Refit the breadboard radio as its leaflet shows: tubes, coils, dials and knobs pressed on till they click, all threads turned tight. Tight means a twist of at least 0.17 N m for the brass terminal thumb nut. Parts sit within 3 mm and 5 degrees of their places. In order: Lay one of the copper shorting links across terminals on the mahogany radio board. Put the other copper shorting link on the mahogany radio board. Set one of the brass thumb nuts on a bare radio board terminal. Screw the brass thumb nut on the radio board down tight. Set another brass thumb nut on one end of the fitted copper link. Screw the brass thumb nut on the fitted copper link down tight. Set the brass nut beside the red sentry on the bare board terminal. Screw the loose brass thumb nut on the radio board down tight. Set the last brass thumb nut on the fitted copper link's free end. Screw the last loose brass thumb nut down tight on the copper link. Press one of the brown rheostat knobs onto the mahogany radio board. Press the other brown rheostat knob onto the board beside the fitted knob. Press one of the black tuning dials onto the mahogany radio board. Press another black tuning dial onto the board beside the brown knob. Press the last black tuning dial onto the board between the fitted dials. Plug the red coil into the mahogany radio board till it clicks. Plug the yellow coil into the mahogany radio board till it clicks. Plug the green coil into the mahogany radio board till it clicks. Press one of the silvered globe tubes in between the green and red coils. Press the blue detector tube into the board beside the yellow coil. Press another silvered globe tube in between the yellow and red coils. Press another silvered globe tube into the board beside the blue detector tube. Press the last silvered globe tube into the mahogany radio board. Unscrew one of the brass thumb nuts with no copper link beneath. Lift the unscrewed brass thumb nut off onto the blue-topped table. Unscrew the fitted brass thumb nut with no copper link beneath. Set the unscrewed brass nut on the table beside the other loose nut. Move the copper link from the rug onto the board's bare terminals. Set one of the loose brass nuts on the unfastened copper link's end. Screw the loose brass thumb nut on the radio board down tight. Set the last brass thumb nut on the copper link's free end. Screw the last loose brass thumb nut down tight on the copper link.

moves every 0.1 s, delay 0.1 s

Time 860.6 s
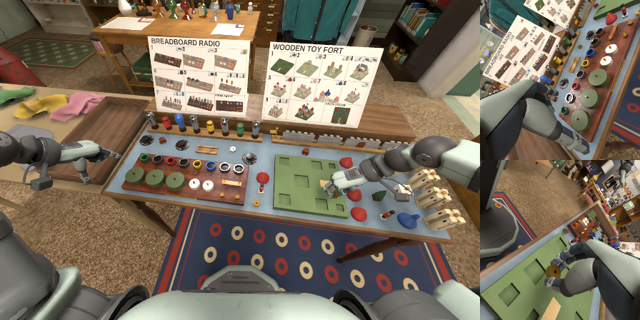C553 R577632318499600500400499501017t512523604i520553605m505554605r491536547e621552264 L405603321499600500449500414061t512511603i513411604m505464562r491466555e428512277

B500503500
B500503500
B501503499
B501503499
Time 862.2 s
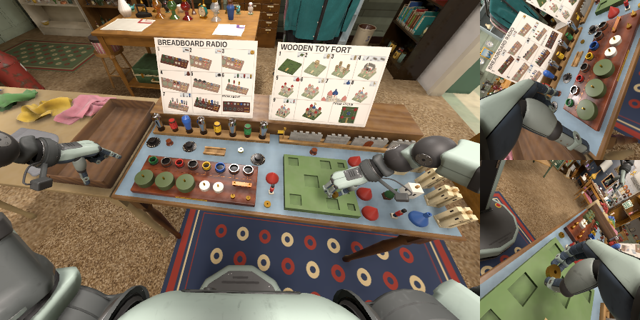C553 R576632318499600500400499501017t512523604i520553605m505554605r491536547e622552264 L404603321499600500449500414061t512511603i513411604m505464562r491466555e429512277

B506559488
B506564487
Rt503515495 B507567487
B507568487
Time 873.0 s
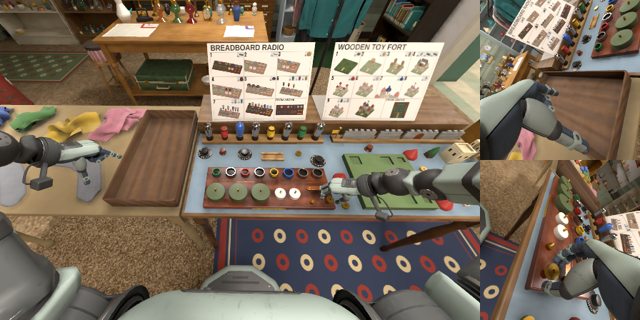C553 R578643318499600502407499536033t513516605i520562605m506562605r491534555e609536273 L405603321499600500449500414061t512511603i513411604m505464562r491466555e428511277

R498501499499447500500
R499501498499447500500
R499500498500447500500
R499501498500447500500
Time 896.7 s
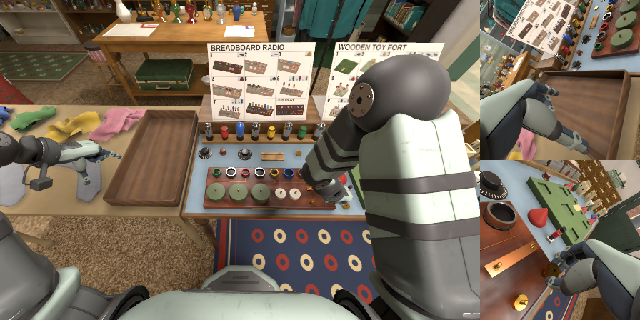C553 R578644317499600500600501508016t511525604i520555605m505552604r492536547e547531299 L405603321500600500449500414061t512511603i513411604m505464562r491466555e429511277

R500501499500554500500
R500500499500555500500t505518495
R500500498500554500500
R500501498500554501500
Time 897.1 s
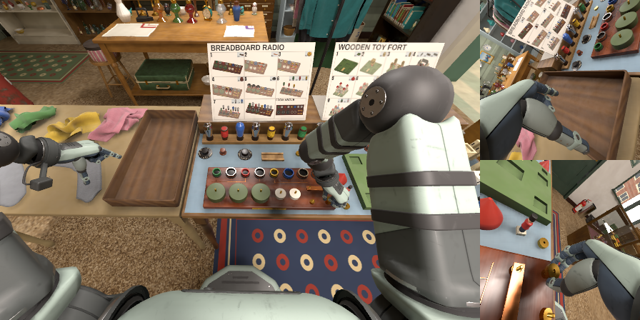C553 R578644317499600501575501434016t510525604i521554605m505552604r492536547e554536302 L405603321500600500449500414061t512511603i513411604m505464562r491466555e428511277

R501500499500553501500
R501500499499546501500
R501500498499526500500
Rt506518494
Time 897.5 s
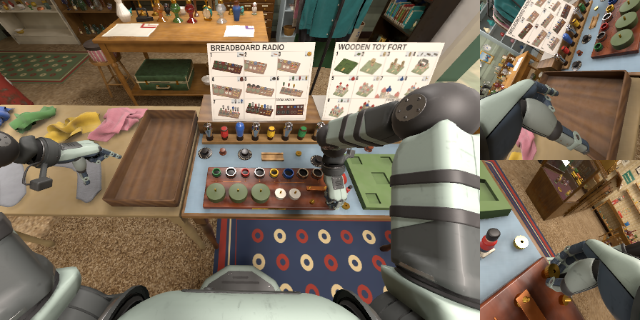C553 R578644317499600500513500401016t510524605i521554605m505552604r492536547e572542303 L405603321499600500449500414061t512511603i513411604m505464562r491466555e428511277

hold
hold
R501501498t503512497i498494498m500497499
R501501498500497500500t500502500i500499500m500499500
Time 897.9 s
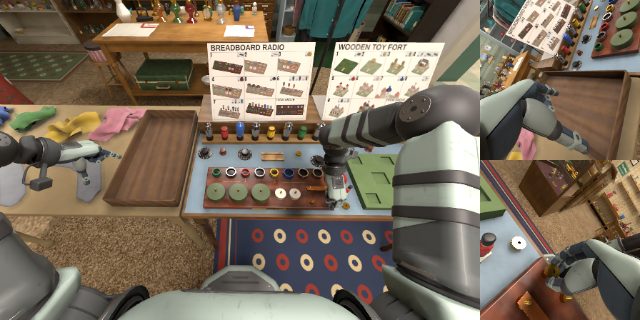C553 R578644317499600500513500401016t511524605i521554605m505552604r492536547e572542303 L405603321500600500449500414061t512511603i513411604m505464562r491466555e428511277

R501501498500493500500t499500500i500501500m500501500
R500501498501486500500t500500499
R500501498501471500500t500500499i500501500m500502500
R500501498500455500500i500501500
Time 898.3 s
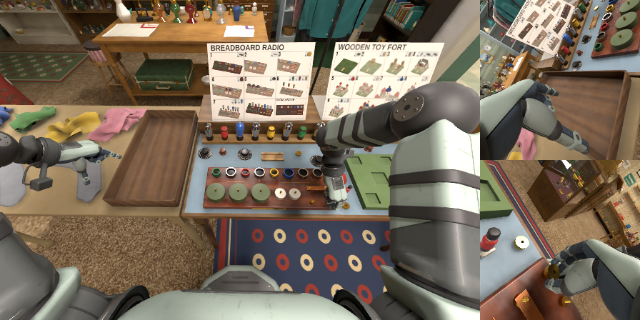C553 R578644317499600501527501404020t510521605i521555605m504553604r492536547e569542303 L405603321499600500449500414061t512511603i513411604m505464562r491466555e428511277

R500500498500447500500t500497500i500504500m500504500
R501500498500447500500t501493500i500507500m500508500r500499503
R501500498500448500500t502494500i500505500r500498505
R501501499500447500500t502497500i499503500m501504501r500498506
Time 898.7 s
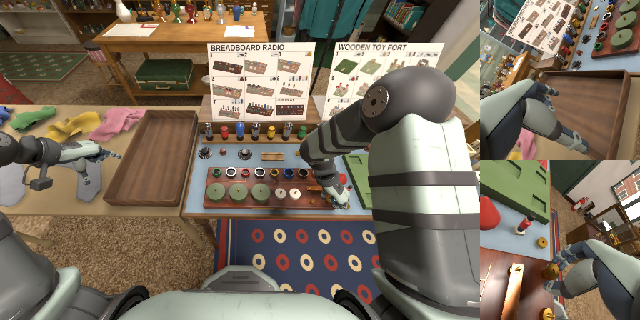C553 R578644317499600500586501448030t511517605i521560605m505559604r492536549e555536302 L405603321500600500449500414061t512511603i513411604m505464562r491466555e429511277

R501501500500447500500t501500500r500499505
R501501500500446500500
R501500499501447500500r500500502
R501500499501449500500
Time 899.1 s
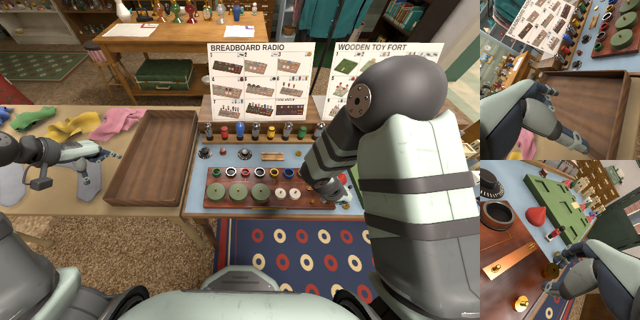C553 R578644317499600500594501533033t512516605i520562605m505562605r492534555e546531298 L405603321500600500449500414061t512511603i513411604m505464562r491466555e428511277

R501500500501455500500e528494498
R501501501501460500500m500501500
R501501500500464501500
R501501500500467500500
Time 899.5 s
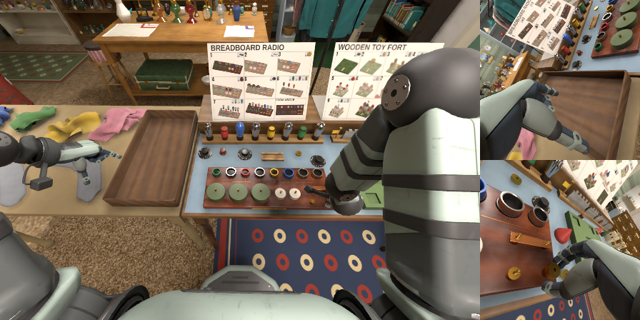C553 R578644317499600500563500577033t512516605i520562605m505562605r492534555e556529298 L405603321500600500449500414061t512511603i513411604m505464562r491466555e428511277

R501501500500470500500
R501501500500472500500e563499474
R500501500500471500500e548502476
R499500500500467500500e532503482
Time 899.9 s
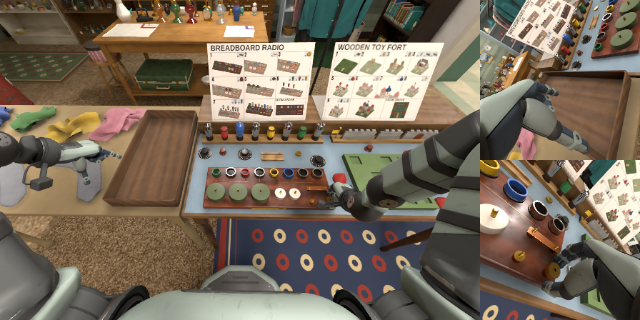C553 R578644317499600500526500597034t512516605i520562605m506563605r492534555e582527290 L405603321500600500449500414061t512511603i513411604m505464562r491466555e428512277

R499499501501464500500e522504488
R499500501501461500500
R500501500501455500500
R500501500500450500500
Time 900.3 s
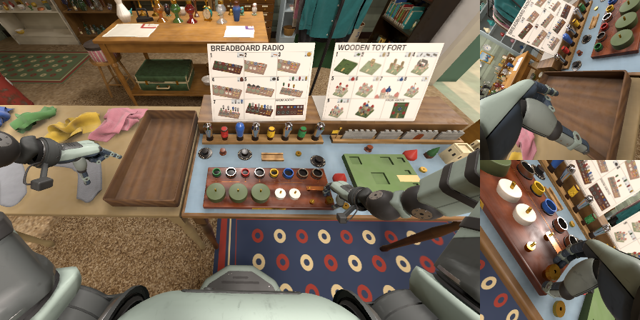C553 R578644318499600501474499596034t512516605i520562605m506563605r492534555e594529284 L405604321500600500449500414061t512511603i513411604m505464562r491466555e428512277

R500500500500447500500
R499501500500447500500
R499501499500447500500
R499501499500446500500
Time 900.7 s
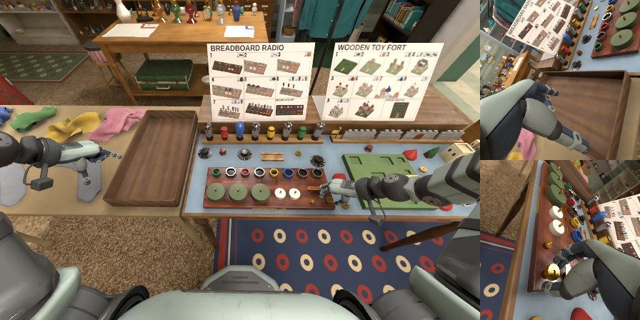C553 R578644318499600502414498551034t512516605i520562605m506563605r492534555e596533285 L405604321499600500449500414061t512511603i513411604m505464562r491466555e428512277

R499501498499446500500
R499501498499447500500
R499501499499447500500
R499501498500448500500
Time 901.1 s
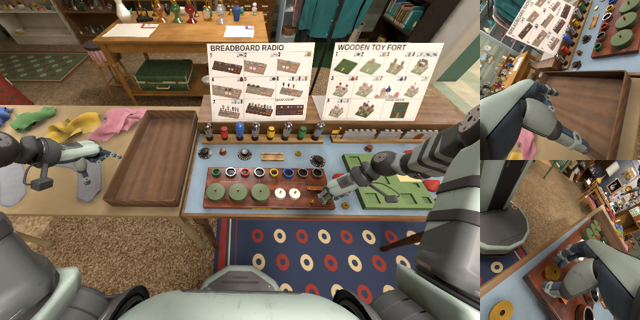C553 R578644318499600502403499475034t512516605i520562605m506563605r492534555e588539294 L405604321499600500449500414061t512511603i513411604m505464562r491466555e428512277

R499501498500447500500
R499501498500447499500
R499501499500447499500
R499501499500454500500
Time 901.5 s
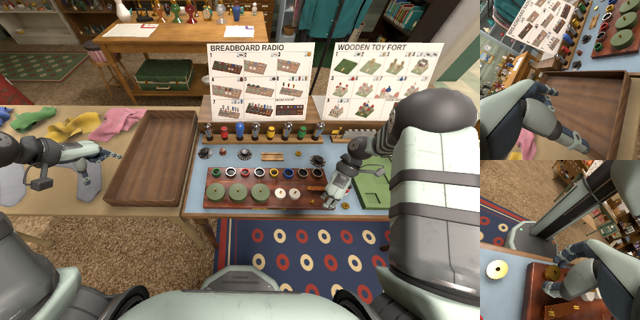C553 R577645317499600501448501415034t512516605i520562605m506563605r492534555e571544304 L405604321499600500449500414061t512511603i513411604m505464562r491466555e428512277

R499500499499473500500
hold
R502501498500499500500
hold
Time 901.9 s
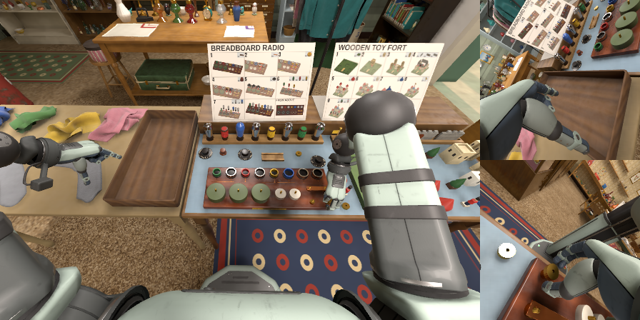C553 R578644317499600500479500402034t512516605i520562605m506563605r492534555e555547307 L405604321499600500449500414061t512511603i513411604m505464562r491466555e428512277

R500501499
hold
hold
R500501500
hold
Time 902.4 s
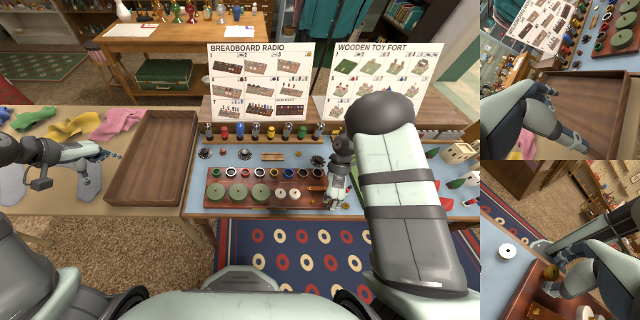C553 R578644317499600500480500402034t512516605i520562605m506563605r492534555e555547307 L405604321500600500449500414061t512511603i513411604m505464562r491466555e428512277

hold
R500501499500501500500t501501500i500499500m500499500
R501500499t501505500i500496500m500495500
R501500499500501500500t500508500i500492500m500492500
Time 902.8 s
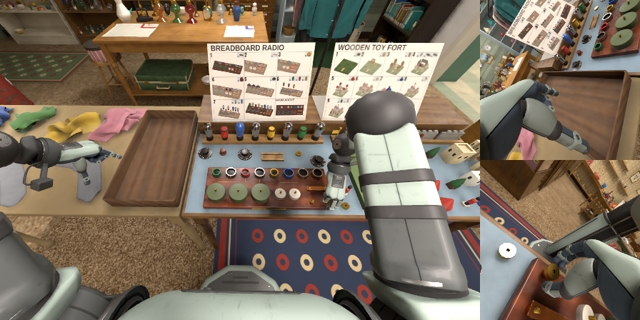C553 R577645317499600500479500402033t512516605i520561605m505562605r492534555e555547307 L405604321500600500449500414061t512511603i513411604m505464562r491466555e428512277

Rt500510500i500490500m500493500
Rt500505500i500495500m500494500
Rt500501499i500499499m500499499
R500501499501501500500t501508497i499496498m500497498r500500499
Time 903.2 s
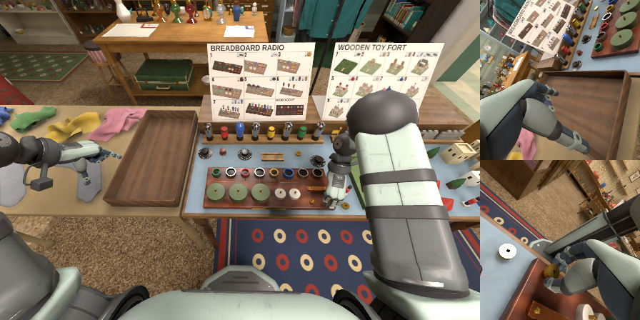C553 R578644317499600500478500402020t513522605i520555606m506554606r492534555e556547307 L405604321499600500449500414061t512511603i513411604m505464562r491466555e428512277

R500501499501505500500t501515495i499493497m499495497r500500497
R500501499500523500500t502519494i499491497m499493497
R501500499500543500500
R502500499500555501500r500500498
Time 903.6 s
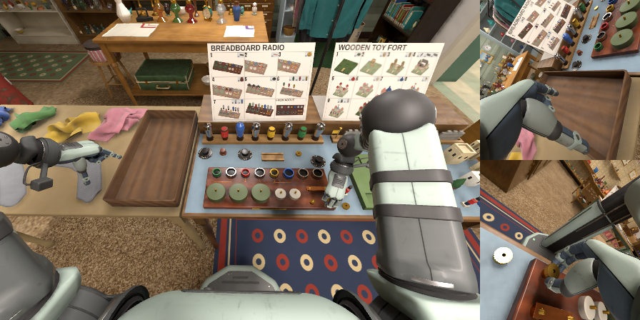C553 R578645317499600501457500410017t512524604i520554605m505552604r492534552e561546306 L405604321500600500449500414061t512511603i513411604m505464562r491466555e429512277

R501500499500557501500i498491498r500500498
R501500499500558500500r500500498
R501500499500558500500t505516495r500500498
R501500499500557500500
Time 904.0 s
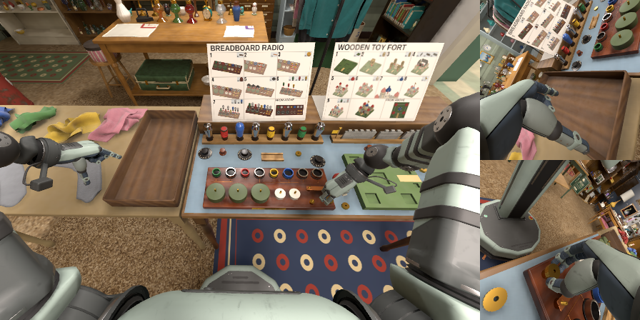C553 R577644318499600501405499470016t510524604i520554605m504552604r492534550e584541298 L405604321499600500449500414061t512511603i513411604m505464562r491466555e428512277

R501500498500558500500r500501498
R500500498500558500500
R500500498500557500500
R500500498500557500500
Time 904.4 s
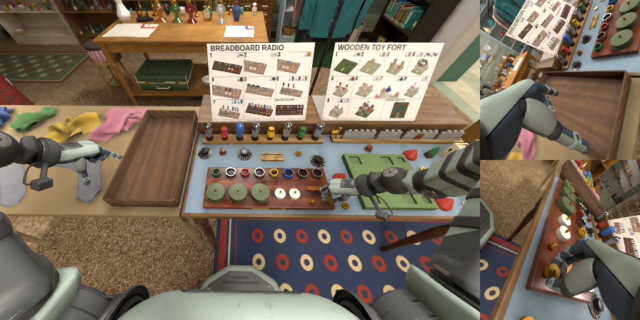C553 R578644318499600501419499559017t511524604i520554605m504552604r492535548e596533285 L405603321499600500449500414061t512511603i513411604m505464562r491466555e428512277

R500500497500557500500t505516495i498490497r500501499
R500500497500556500500
R499501497500554499500e480491508
R499501497500546499500
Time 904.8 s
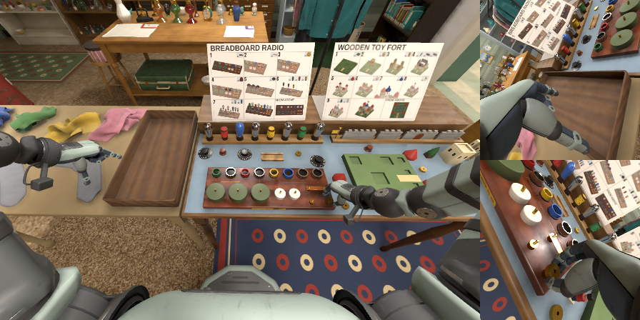C553 R578644318498600500478499598017t511524604i520555605m504552604r492536547e595530283 L405603321499600500449500414061t512511603i513411604m505464562r491466555e428512277

R499500497500536499500
R499501497500531500500
R500501498500528500500e445497522
R500500498500518499500t509515496
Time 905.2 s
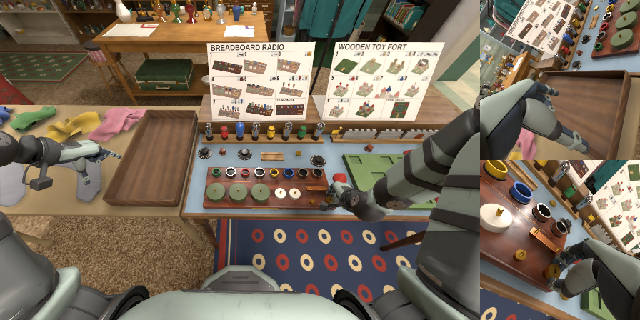C553 R578644317498600501529500596016t509525603i520555605m505553604r492536547e579527291 L405603321499600500449500414061t512511603i513411604m505464562r491466555e428511277

hold
hold
Rt511515495i498489496m500493497
R500501498500503500500t511519494i498487496m500491497
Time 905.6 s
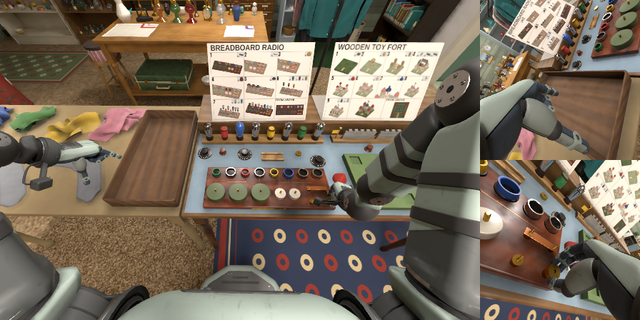C553 R578644317499600501539500592016t508525604i520555605m505553604r492536547e569527294 L405603321499600500449500414061t512511603i513411604m505464562r491466555e428511277

R500501498500512500500t511525490i498484494m500488495
R499501498500523500500t512525489
R498500499500530500500t512525489i497483493
R498500499500536500500
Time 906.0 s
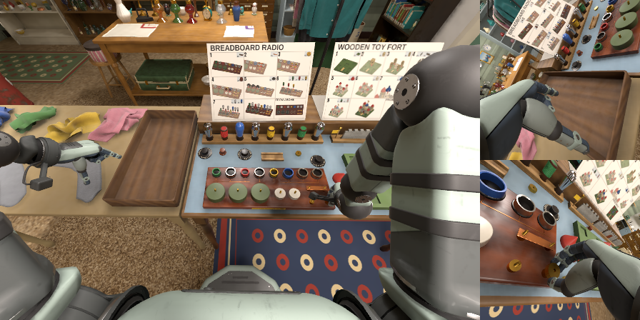C553 R578644317499600500558501582014t508527603i522555605m505552604r492536547e559528297 L405603321499600500449500414061t512511603i513411604m505464562r491466555e428511277

R497500500500541500500t513523490i495481493
R496500501500544499500t514523490i495481492m500492496e481503500
R496500503501542499500t514521491i496480492m500497499e499502501
R496500505502527500500t507522490i499482494m500496499e503500501
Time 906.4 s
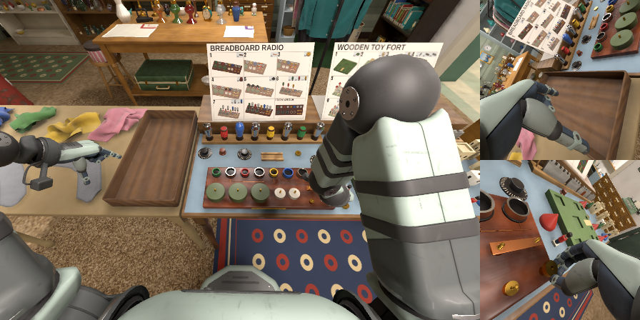C553 R578645316499600499593501536003t509533602i517554605m505543600r492536547e543531299 L405603321499600500449500414061t512511603i513411604m505464562r491466555e428512278

hold
Rt507517492i500485495
Rt508513495i499486496m500496499
Rt508511497i498487497m500497500
R496500506t507504499i499492498m500502501r500499501
R497500505501497501500t506491502i500502499m500511502r500498505
